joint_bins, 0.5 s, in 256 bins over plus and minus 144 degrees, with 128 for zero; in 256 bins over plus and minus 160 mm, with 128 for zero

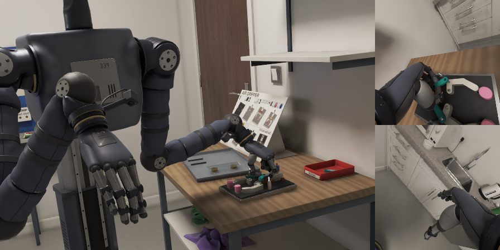R joints 27 13 -25 130 8 -115 30, 469 -133 262, 0 0 -100, 100 0 0, 96, tips 15 -12 123, 21 106 124, 4 106 125, -13 107 122, -28 104 102. L joints -12 -6 81 113 44 -81 -53, 178 538 45, 5 2 -100, -92 -38 -6, 3, tips 18 -33 106, 18 -58 108, 7 -45 63, -10 -43 56, -22 -42 51. Torso joints 795. Base. Camera 1059 -403 524, -79 57 -20, 60 80 -9

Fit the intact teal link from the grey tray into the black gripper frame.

128 128 128 128 128 128 128 255 128 128 128 128 128 128 128 128 128 128 128 128 128 128 128 125 128 126 127 130 130 129 0 128 128 128 128 128 128 128 128 128 128 128 128 128 128 128 128 128 128 128
